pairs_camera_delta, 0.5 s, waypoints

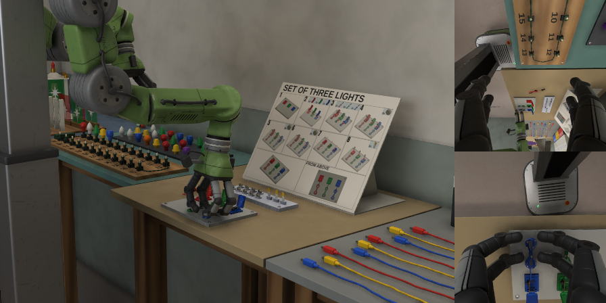R -47 145 1552, -15 98 11, -61 -18 77, 20, tips 18 -18 130, 18 18 131, -18 18 130, -18 -18 130. L -264 -131 1946, 21 97 -10, 82 -12 56, 126, tips 18 74 147, 18 -74 147, -18 -74 147, -18 74 147. Base. Camera 489, 0 -98 -21

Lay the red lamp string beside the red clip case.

R: position x=+0 y=-15 z=-4 grip=+1 thumb thumb_x=+0 thumb_y=+0 thumb_z=+0 index index_x=+0 index_y=+0 index_z=+0 middle middle_x=+0 middle_y=+0 middle_z=+0 ring ring_x=+0 ring_y=+0 ring_z=+0 | L: position x=+0 y=+0 z=+0 | base forward=+0 left=+0 turn_left=+0.0
